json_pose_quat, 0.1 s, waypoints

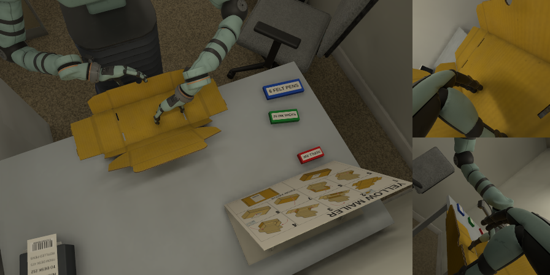R 343 -8 880, 29 53 -80, 28 75 59, 81, tips 16 -11 103, 18 89 104, 3 89 105. L 472 72 813, 9 -1 -100, -3 100 -2, 80, tips 13 6 103, 18 -83 106, 4 -90 105. Base. Camera 928 -45 1760, -32 20 -93, 39 92 6
{"right": {"position": [0.343, -0.008, 0.880], "rotation": [0.096, 0.180, 0.932, 0.301], "gripper": 0.081, "thumb": [0.016, -0.011, 0.103], "index": [0.018, 0.089, 0.104], "middle": [0.003, 0.089, 0.105]}, "left": {"position": [0.472, 0.072, 0.813], "rotation": [0.046, -0.016, 0.999, -0.007], "gripper": 0.080, "thumb": [0.013, 0.006, 0.103], "index": [0.018, -0.083, 0.106], "middle": [0.004, -0.090, 0.105]}, "base": [0.000, 0.000, 0.000]}

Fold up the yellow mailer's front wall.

{"right": {"position": [0.393, -0.018, 0.880], "rotation": [0.038, 0.224, 0.958, 0.175], "thumb": [0.008, -0.008, 0.103], "middle": [0.004, 0.089, 0.105]}, "left": {"position": [0.471, 0.073, 0.805], "rotation": [0.048, -0.013, 0.999, 0.007], "gripper": 0.077, "thumb": [0.016, 0.006, 0.103], "index": [0.020, -0.078, 0.108], "middle": [0.004, -0.089, 0.105]}, "base": [0.000, 0.000, -0.001]}
